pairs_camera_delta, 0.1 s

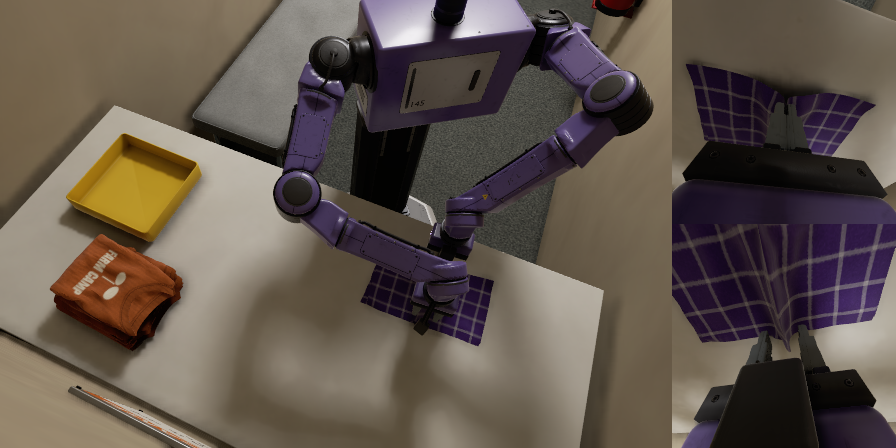R 214 208 1082, -2 49 87, 94 30 -14, 39. L 260 94 1138, -5 56 83, 94 30 -14, 3. Base. Camera 1093, 2 -49 -87

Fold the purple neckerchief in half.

R: position x=+0 y=+4 z=+7 rotation rx=-0.1 ry=+0.0 rz=+0.0 | L: grip=-1 | base forward=+0 left=+0 turn_left=+0.0
